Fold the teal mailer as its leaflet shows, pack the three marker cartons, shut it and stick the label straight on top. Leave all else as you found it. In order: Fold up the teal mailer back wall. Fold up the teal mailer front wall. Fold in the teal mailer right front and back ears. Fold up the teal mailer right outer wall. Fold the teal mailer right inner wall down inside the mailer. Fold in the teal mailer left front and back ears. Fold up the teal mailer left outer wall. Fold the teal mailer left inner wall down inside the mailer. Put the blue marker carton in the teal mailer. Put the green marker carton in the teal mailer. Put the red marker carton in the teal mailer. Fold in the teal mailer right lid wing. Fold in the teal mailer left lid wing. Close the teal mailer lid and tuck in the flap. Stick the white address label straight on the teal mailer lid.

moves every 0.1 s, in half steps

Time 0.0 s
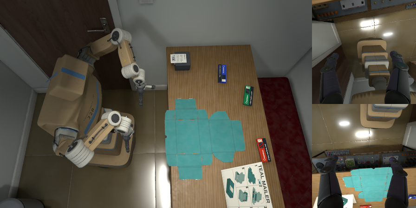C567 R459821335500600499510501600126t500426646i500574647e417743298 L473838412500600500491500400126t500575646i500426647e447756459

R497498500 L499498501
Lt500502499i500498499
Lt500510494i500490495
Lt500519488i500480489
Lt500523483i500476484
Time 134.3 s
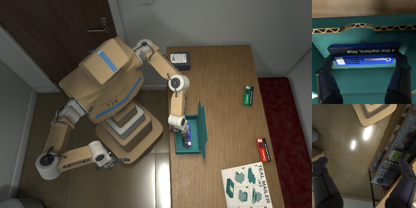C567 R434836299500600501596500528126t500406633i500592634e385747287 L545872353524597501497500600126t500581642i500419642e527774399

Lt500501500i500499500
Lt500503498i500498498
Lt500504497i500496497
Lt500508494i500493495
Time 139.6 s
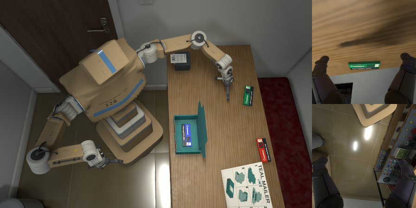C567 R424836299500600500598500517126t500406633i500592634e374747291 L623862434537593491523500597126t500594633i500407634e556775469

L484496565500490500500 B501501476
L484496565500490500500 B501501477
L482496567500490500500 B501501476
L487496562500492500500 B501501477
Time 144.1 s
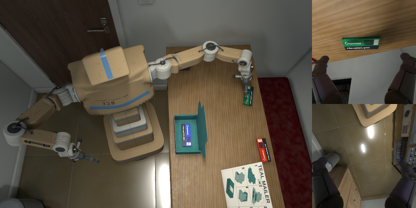C567 R390836309500600500598500478126t500406633i500592634e340748321 L649849430536593491524500597126t500594633i500407634e573778450

hold
hold
hold
hold
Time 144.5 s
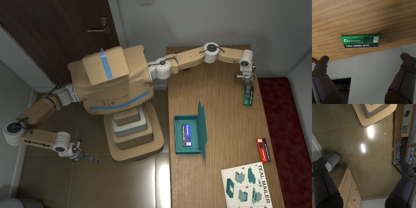C567 R390836309500600500598500478126t500406633i500592634e340748321 L650848430537593491524500597126t500594633i500407634e573777449

L496494501
L493494499
L493494499
hold
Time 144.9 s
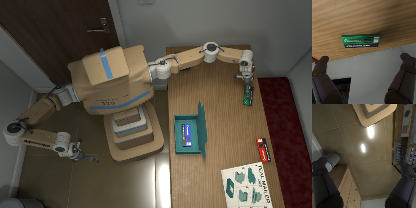C567 R390836309500600500598500478126t500406633i500592634e340748321 L650848430537593492523500597126t500594633i500407634e573777450

hold
hold
L508530491
L521564481
L529578478500498500500
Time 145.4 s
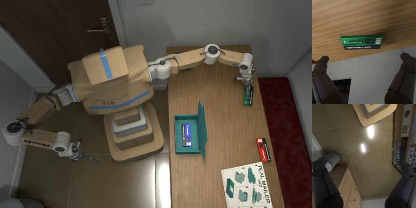C567 R390836309500600500598500478126t500406633i500592634e340748321 L652855428536593492523500597126t500594633i500407634e575778445

L528572480
L520562486
L508554491
L501544499499502499500
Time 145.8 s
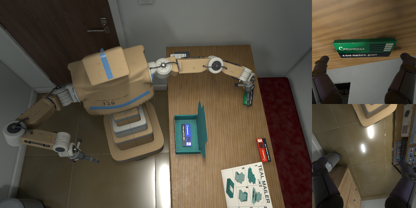C567 R390836309500600500598500478126t500406633i500592634e340748321 L657869425536593492522500597126t500594633i500407634e577783432

L497532500
L496516501
hold
hold
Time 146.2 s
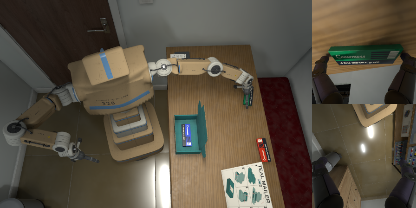C567 R390836309500600500598500478126t500406633i500592634e340748321 L657874425536593491523500597126t500594633i500407634e577786431

Lt500494505i500506505
Lt500488509i500513509
Lt500488509i500511508
Lt500497502i500505503
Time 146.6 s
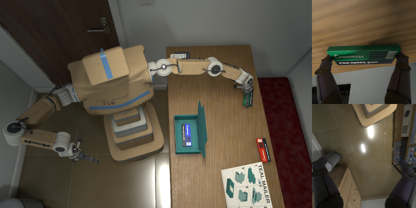C567 R390836309500600500598500478126t500406633i500592634e340748321 L657874425536593491523500597126t500584641i500416641e577786431

Lt500494503i500512505
Lt500488505i500521508
Lt500485506i500524508
Lt500484506i500524508
Lt500484506
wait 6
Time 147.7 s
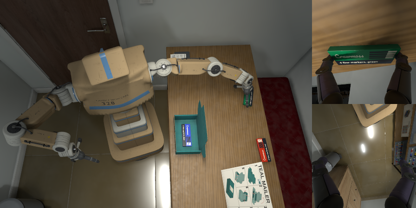C567 R390836309500600500598500478126t500406633i500592634e341747321 L657873425537593491523500597126t500581642i500420642e577786431

L496466501
L493434501
L482408504500498500500
L466402506
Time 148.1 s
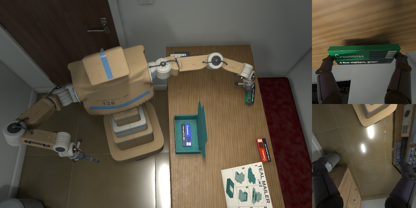C567 R390836309500600500598500478126t500406633i500592634e340748321 L655860425537592492522500598126t500581642i500419642e577780437

L444414512500502503500
L428438519e464502599
L411484528
L394526531
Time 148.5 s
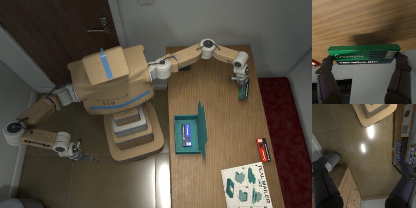C567 R390836309500600500598500478126t500406633i500592634e340747321 L640852429537593492523499597126t500581642i500419642e569780457

L383550531
L386554531
L424536521
L469512506
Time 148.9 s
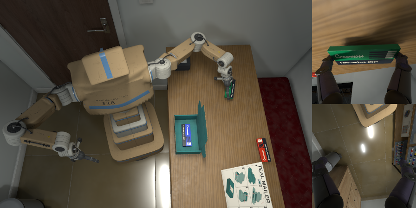C567 R390836309500600500598500478126t500406633i500592634e341748321 L622861434537593492523500597126t500581642i500419642e557785473

L493500501
hold
hold
hold
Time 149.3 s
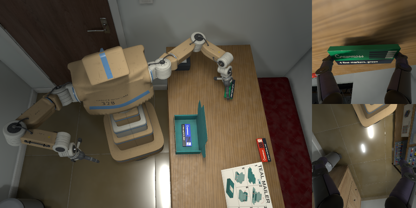C567 R390836309500600500598500478126t500406633i500592634e341748321 L622861434536593491523500597126t500581642i500419642e557785474

hold
L497496503
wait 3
L499496499
L501496493 B500500502
L503496486500502500500e508504491 B500499506
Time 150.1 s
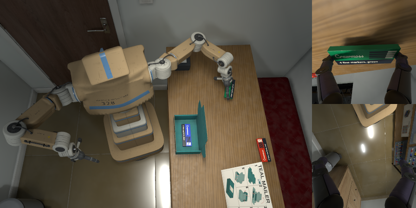C567 R390836309500600500598500478126t500406633i500592634e341747321 L622861434536593491523500597126t500581642i500419642e557785473

L505498477500504500500e513504487 B499498509
L505496469500506497500e517506480 B499498512
L507496462500506497500 B499498514
L509496456500506500500 B499497517
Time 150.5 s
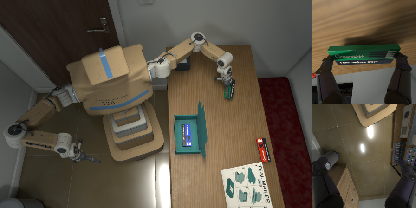C567 R392835307500600500598500481126t500406633i500592634e343747318 L622861434537593491523500597126t500581642i500419642e557786474

L512496450500508500500 B498496519
L512494445500510500500 B498496521
L511496443500510500500 B498496522
L513496440500510500500 B499496523
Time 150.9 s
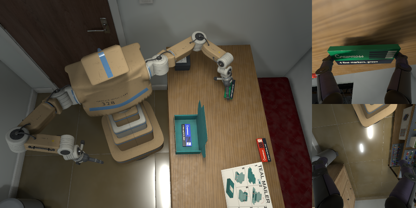C567 R397836305500600500599500487126t500406633i500592634e346747313 L622862433536593492524500597126t500581642i500419642e558784474

L515496439499508499500 B499496524
L513496438499508499500 B498496524
L512496439500510500500 B498496524
L512494442500510500500 B498496523
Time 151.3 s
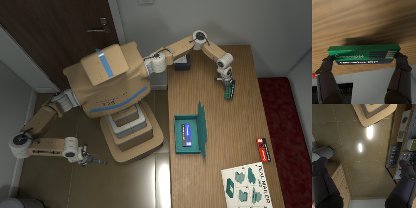C567 R402836303500600500600500494126t500406633i500592634e351747307 L622862434536593492524500597126t500581642i500419642e558781474

L513494443499508499500 B498496522
L511496446499508499500 B498496521
L509496453500508500500 B499497519
L509496456500508500500 B499497517
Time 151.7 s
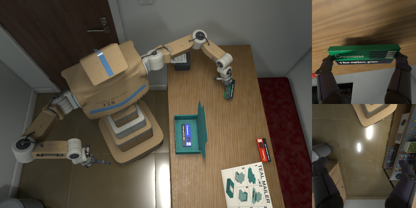C567 R407836301500600500600500500126t500406633i500592634e356747302 L622862434537593491523500597126t500581642i500419642e558779474

L509496462500506500500 B499497515
L504496470500504500500 B499498512
L501494479500504500500 B499499509
L503496486 B499499506
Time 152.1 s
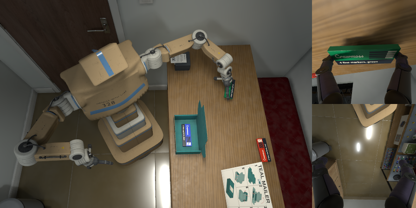C567 R410836300500600500600500504126t500406633i500592634e359747300 L622862434536593491523500597126t500581642i500419642e557778473

L501496493 B500499504
L497496494
L498494490499502499500 B500500503
L501494482 B500500506
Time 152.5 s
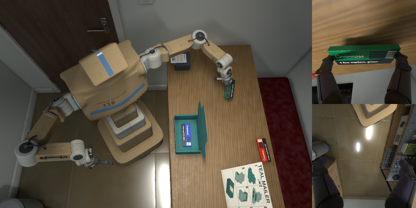C567 R411836300500600500600500505126t500406633i500592634e360747299 L622862434536593491524500597126t500581642i500419642e557778473

L503496475500504500500 B499500509
L504496467500506500500 B499499512
L502496460500506500500 B499499515
L504496453500506500500 B499499518
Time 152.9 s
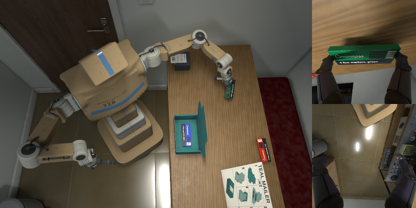C567 R414836300500600500600500508126t500406633i500592634e363747297 L622862434536593491524500597126t500581642i500419642e557777472

L506496448500508500500 B499499519
L508496443500510500500 B499499521
L508494438501510499500e519492446 B499498523
L508494435500510497500e518490445 B499498524
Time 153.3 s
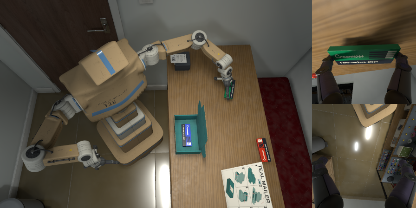C567 R420836299500600500599500514126t500406633i500592634e369747293 L622862433536593491524500597126t500581642i500419642e556776470

L508494435499510499500e518492445 B499499524
L506496436500508500500 B499499524
L509496436500508500500 B499498524
L508494438500510500500 B499498523
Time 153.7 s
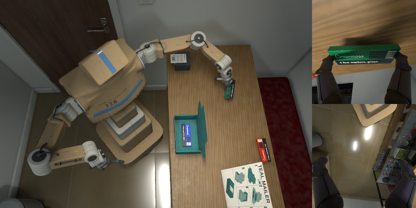C567 R426836299500600500598500520126t500406633i500592634e376747289 L622862433536593492523500597126t500581642i500419642e555775468

L506494439500510500500 B498499522
L505496443499508499500 B499499521
L505496452499506499500 B499499519
L505496458500506500500 B499499516
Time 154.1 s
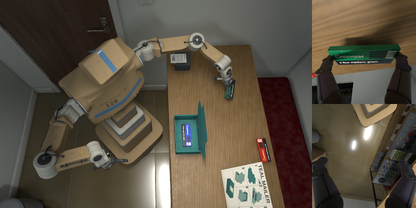C567 R432836299500600500596500526126t500406633i500592634e383747286 L622862433536593491523500597126t500581642i500419642e553776466

L502496463501506499500 B499499514
L501496470501506499500 B500499511
L501496479 B500500508
L498496487 B499500505
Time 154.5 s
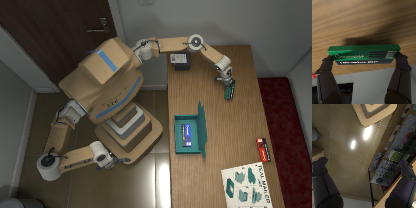C567 R436836299500600500595500530126t500406633i500592634e387747285 L622862433536593491524500597126t500581642i500419642e551776464

hold
hold
L497494500
hold
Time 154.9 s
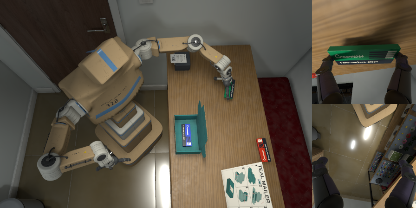C567 R436836299500600500595500530126t500406633i500592634e387747285 L622861434537593492523500597126t500581642i500419642e551776464

hold
L487494499
L445484494500498503500
L398472487500494506500
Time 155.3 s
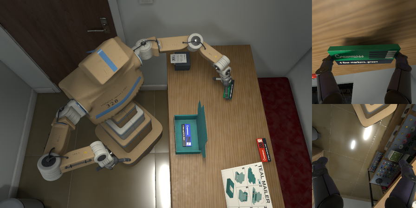C567 R436836299500600500595500530126t500406633i500592634e387747285 L620861433536593492523499597126t500581642i500419642e550775468

L373462485500494506500
L367462482502494510500
L367464482503494514500
L370466482503492520500e497480503
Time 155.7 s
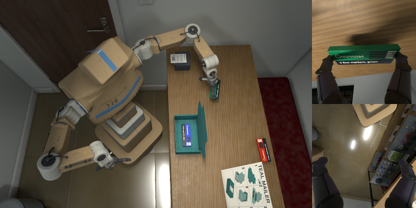C567 R436836299500600500595500530126t500406633i500592634e387747285 L592854429531595494519500598126t500581642i500419642e547771479

L367468485504492521500e500470492
L365474486504494521500e500456486
L368484489504494521500e501458482
L367490490503492523500e501462473
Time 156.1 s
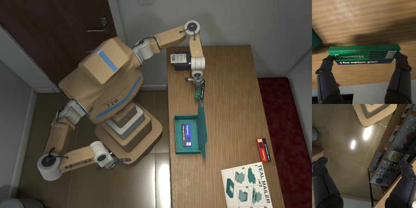C567 R436836299500600500595500530126t500406633i500592634e387747285 L565849426519598497514500599126t500581642i500419642e547764478

L384494476503492520500
L402494454502494516500
L426496422503494511500
L449494397501494507500
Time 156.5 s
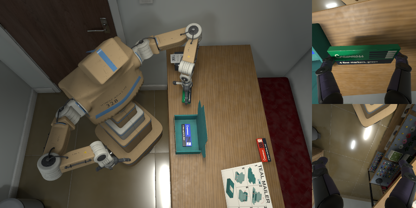C567 R436836299500600500595500530126t500406633i500592634e387747285 L545849417510600499509500600126t500581642i500419642e549759465

L462494376500494503500e497480363
L472494369499494499500e480472360
L483494369499492493500e466472363
L493492367497492486500
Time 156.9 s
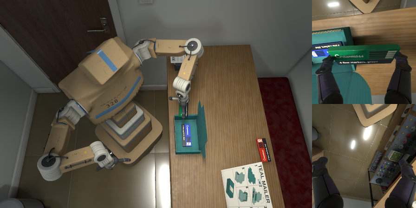C567 R436836299500600500595500530126t500406633i500592634e387747285 L539848391510599501504499600126t500581642i500419642e545754436

L500492368498494479500
L507492367497494472500
L511490368497494466500
L514492380497494466500
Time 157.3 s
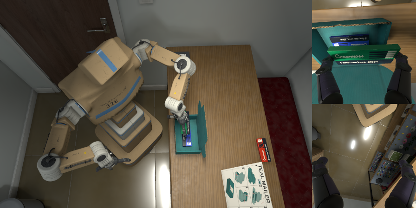C567 R436836299500600500595500530126t500406633i500592634e387747285 L541847363527596501499499600126t500581642i500419642e531755409

L512492422498498476500
L505494472497500489500
hold
hold
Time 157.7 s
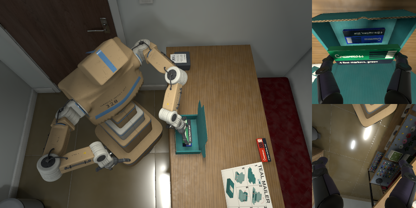C567 R436836299500600500595500530126t500406633i500592634e387747285 L543847353537593501497500600126t500581642i500419642e522758400

hold
hold
hold
hold
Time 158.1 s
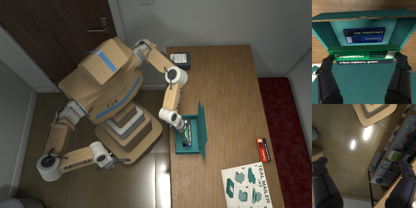C567 R435836299500600501595500530126t500406633i500592634e387747285 L543846353537593501497500600126t500581642i500419642e523758400

L501498507
L503498508
hold
hold
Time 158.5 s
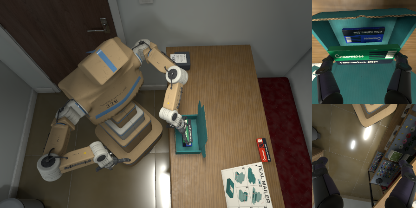C567 R436836299500600501595500530126t500406633i500592634e387747285 L543847353538593501497500600126t500581642i500419642e523758400

L504536504
L509572503e497552483
L510586504e493556482
L507572504e496554487
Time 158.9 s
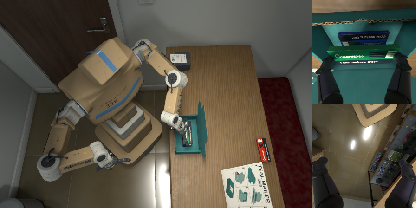C567 R436836299500600501595500530126t500406633i500592634e387748285 L545858353537593501497500600126t500581642i500419642e523765398

L503556503e498544490
L500538503
L499524504
L500510503t500489504i500517506
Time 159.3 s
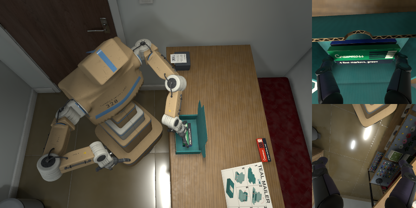C567 R435836299500600501595500530126t500406633i500592634e387747285 L545868354537593501497500600126t500581642i500419642e522772397

Lt500496502i500506503
Lt500501499i500499499
Lt500503498i500497498
Lt500505497i500496497
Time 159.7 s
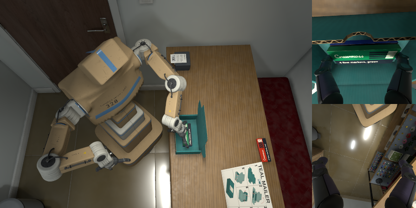C567 R436836299500600501595500530126t500406633i500592634e387747285 L545869353537593501497500600126t500583640i500417641e522773397

Lt500510493i500491493
L499498504t500508494i500492494
Lt500505496i500495496
Lt500501499i500498499
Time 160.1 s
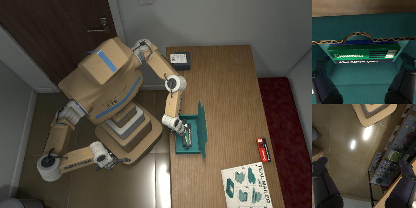C567 R436836299500600501595500530126t500406633i500592634e387747285 L545869353538593501497500600126t500592634i500409635e523772397

hold
L500492503t500501499i500498499
L501470504
L501444504
L497422506500502500500
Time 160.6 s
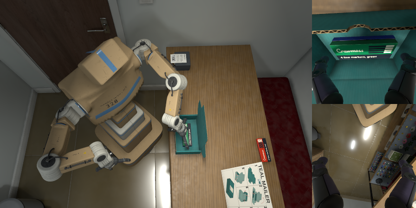C567 R436836299500600501595500530126t500406633i500592634e387747285 L545863353538593501498500600126t500593633i500408634e523769398

L492412511501506501500t500497503i500503503
L488426524503516503500
L489444537503526503500t500495504i500505504
L488462547501534504500t500495504i500507505e535452553
